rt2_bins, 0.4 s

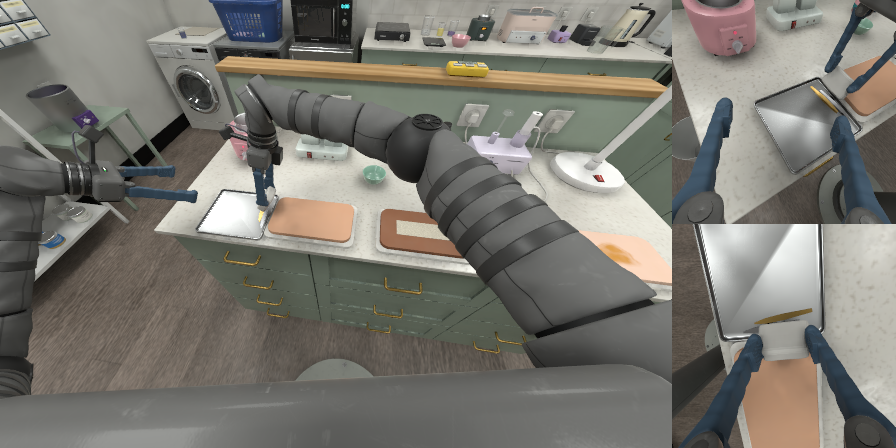R 575 179 76, -3 19 -98, 99 -13 -6, 53. L 556 383 137, 56 -60 -58, -73 -68 0, 124. Camera 95 -3 530, 62 -3 -79, -4 -100 0

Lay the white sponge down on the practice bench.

0 108 76 147 175 119 127 146 128 128 128 128 128 128 0
